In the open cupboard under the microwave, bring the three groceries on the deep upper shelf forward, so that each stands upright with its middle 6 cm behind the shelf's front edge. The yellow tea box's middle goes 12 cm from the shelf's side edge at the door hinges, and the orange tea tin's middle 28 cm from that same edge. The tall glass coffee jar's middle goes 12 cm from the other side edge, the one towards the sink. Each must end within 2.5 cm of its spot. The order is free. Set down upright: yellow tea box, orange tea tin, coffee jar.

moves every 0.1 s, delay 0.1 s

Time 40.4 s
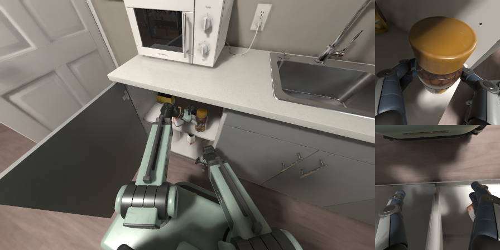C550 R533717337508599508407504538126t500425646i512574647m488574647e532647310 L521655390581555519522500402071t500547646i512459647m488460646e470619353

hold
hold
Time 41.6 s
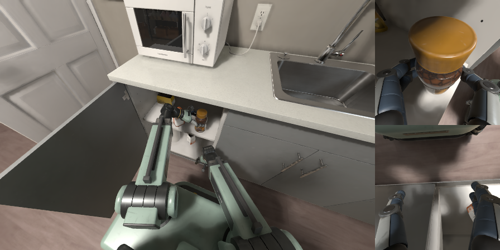C550 R533717337508599508407504538126t500425646i512574647m488574647e532647310 L520656390581555519522500402072t500548645i512458647m488460647e470620353

L492491497t500509500i500488500m500486500
L486486496499499500500t500522499i500475499m500472499
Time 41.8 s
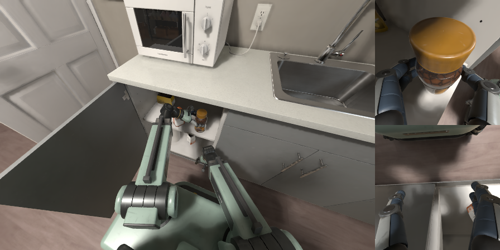C550 R533717337508599508407504538126t500425646i512574647m488574647e532647310 L520655389581555519522500402076t500550645i512456647m488457647e470620353

L477477495499498499500t500515501i500476499m500479500
L468470496499496499500t500510500i500486499m500486499
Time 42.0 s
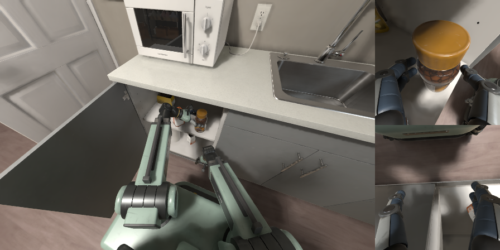C550 R533717338508599508407504538126t500425646i512574647m488574647e532647310 L517653389581555519523500403107t500564646i512440647m488439647e467617352

L458466501498492498500t500505500
L453467509498488498500
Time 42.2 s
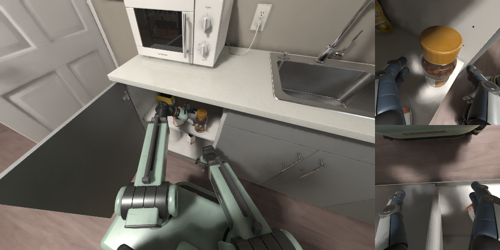C550 R533717337508599508407504538126t500425646i512574647m488574647e532647310 L513649388581555520524499403119t500568646i512431646m488433647e464615351

L455473519499483497500t500502499m500499500
L462481528500479497500t500499500
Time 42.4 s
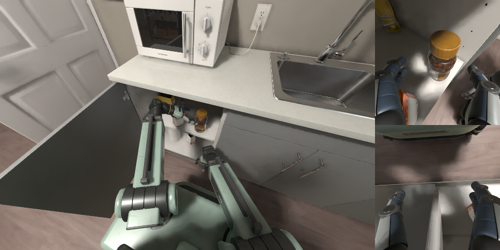C550 R533717338508599508407504538126t500425646i512574647m488574647e532647310 L505643389581554524530498405122t500571646i512431646m488432646e459611350

L472490533500477498500
L479496535500476499500
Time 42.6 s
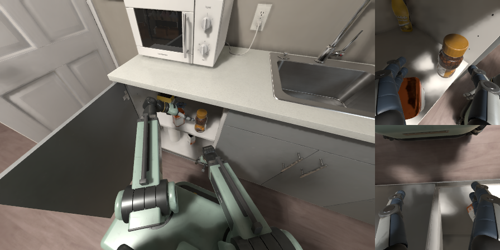C550 R533717338508599508407504538126t500425646i512574647m488574647e532647310 L498639394578553533541497409122t500571645i512431646m488431646e454609349

L484501535500476499500
L487503535500475499500
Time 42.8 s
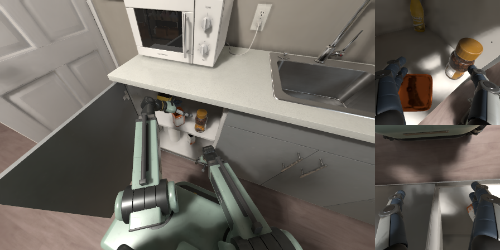C550 R533717338508599508407504538126t500425646i512574647m488574647e532647310 L494638400573552544553496415122t500570646i512431646m488431646e453608349

L490505534500475500500
L492506532500476500500
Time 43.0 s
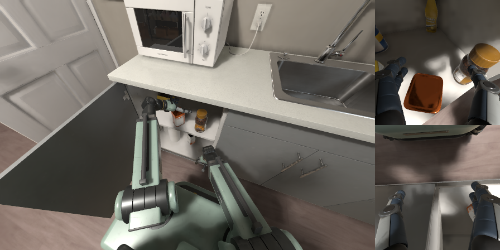C550 R533717338508599508407504538126t500425646i512574647m488574647e532647310 L491639406567552554565495424122t500570646i512431646m488431646e455609349

L494507529500476500500
L495508527500476501500
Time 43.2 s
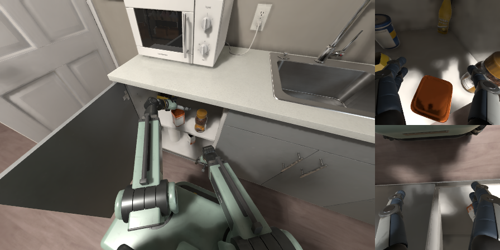C550 R533717338508599508407504538126t500425646i512574647m488574647e532647310 L489640414556552564577495437122t500570646i512431646m488431646e459610350

L496508525500475501500
L496508523500476501500
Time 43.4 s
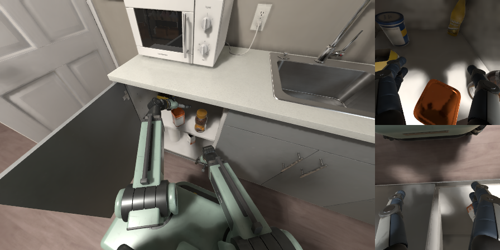C550 R533717338508599508407504538126t500425646i512574647m488574647e532647310 L488642417549552570584495445122t500570646i512431646m488431646e461611350

L497507521500476501500
L498507519500477501500
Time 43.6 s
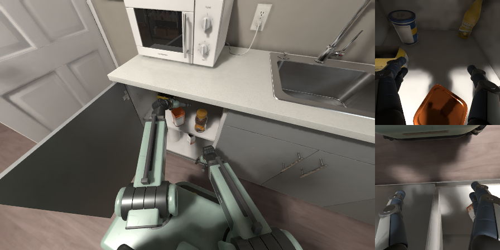C550 R533717337508599508407504538126t500425646i512574647m488574647e532647310 L487643422538553576591496458122t500570646i512431646m488431646e465612350

L499506517500479501500
L498505516500480501500
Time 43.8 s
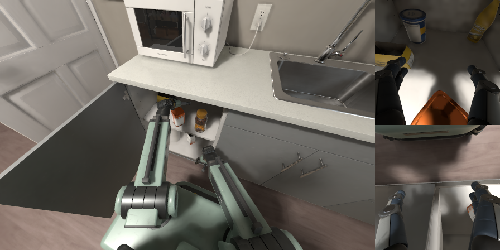C550 R533717337508599508407504538126t500425646i512574647m488574647e532647310 L486645425527553580596496471122t500570646i512431646m488431646e469613351

L498505515499481501500
L498505515499481501500
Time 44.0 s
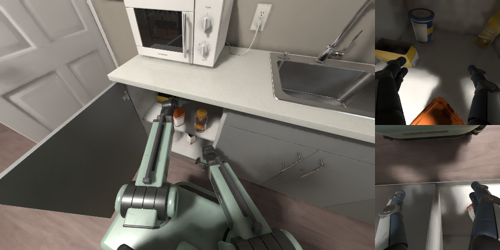C550 R533717337508599508407504538126t500425646i512574647m488574647e532647310 L486646428517553583598497482122t500570646i512431646m488431646e474613352

L498506515498481501500
L498506515498480501500
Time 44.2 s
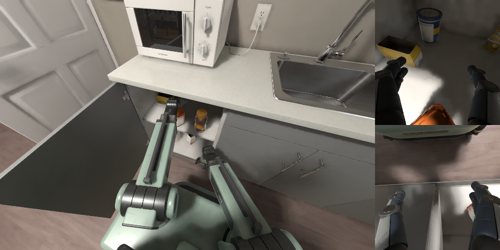C550 R533717338508599508407504538126t500425646i512574647m488574647e532647310 L485647431507554584600497493122t500570646i512431646m488431646e478614355

L497506516498478501500
L496507517498477501500
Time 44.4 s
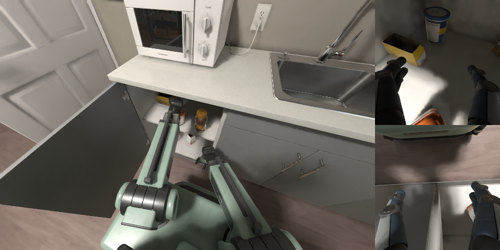C550 R533717337508599508407504538126t500425646i512574647m488574647e532647310 L484648433498555583600498504122t500570646i512431646m488431646e482614357

L495507517498476501500
L495508517498475500500
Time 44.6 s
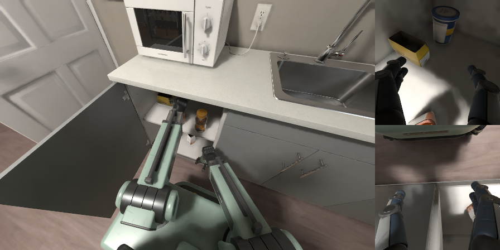C550 R533717337508599508407504538126t500425646i512574647m488574647e532647310 L484649436486556582598498518122t500570646i512431646m488431646e487615362

L494510518498475500500
L492512518497476499500
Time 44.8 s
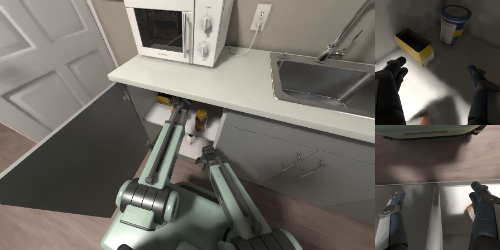C550 R533717337508599508407504538126t500425646i512574647m488574647e532647310 L482651439475557578595499531122t500570646i512431646m488431646e492616367

L490513518497476499500
L488514517497477499500
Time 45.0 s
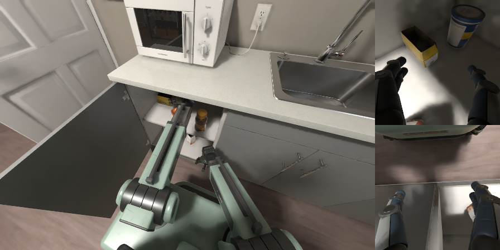C550 R533717337508599508407504538126t500425646i512574647m488574647e532647310 L481653442464558573589499545122t500570646i512431646m488431646e496617373

L487514516497480499500
L487513514498484499500
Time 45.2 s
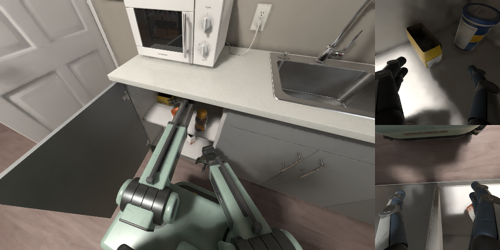C550 R533717337508599508407504538126t500425646i512574647m488574647e532647310 L479655445455560566582499557122t500570646i512431646m488431646e500618380

L491508509499490499500
hold
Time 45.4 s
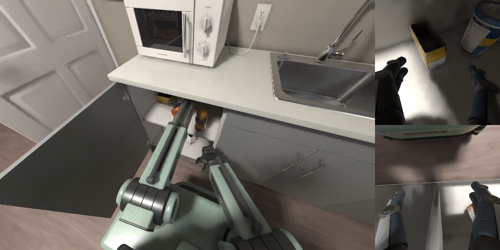C550 R533717337508599508407504538126t500425646i512574647m488574647e532647310 L476658447448561560576500565122t500570646i512431646m488431646e501619386

L499500501
hold
